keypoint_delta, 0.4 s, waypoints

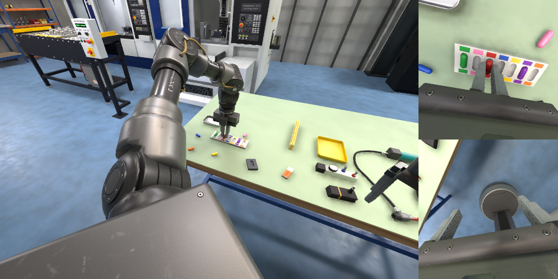R 343 292 134, 0 100 0, 43 0 -90, 110. L 76 498 662, -1 100 0, 89 0 -45, 12. Camera 528, 0 63 78, 100 0 0

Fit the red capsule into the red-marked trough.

R500500500 L499505500515500494488501507
